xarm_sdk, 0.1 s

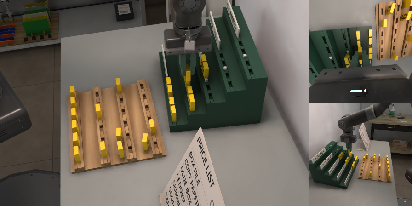R 554 -356 159, -1 0 -100, -87 49 1, 11. Base. Camera 49 -1020 901, 36 60 -72, 82 -57 -6
arm.set_servo_cartesian([554.1, -356.1, 159.1, 179.5, -0.1, -119.3])
arm.set_gripper_position(84)
base.move(0.0, 0.0, 0.0)

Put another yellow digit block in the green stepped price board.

arm.set_servo_cartesian([582.7, -384.3, 160.0, 180.0, 0.0, -119.5])
arm.set_gripper_position(0)
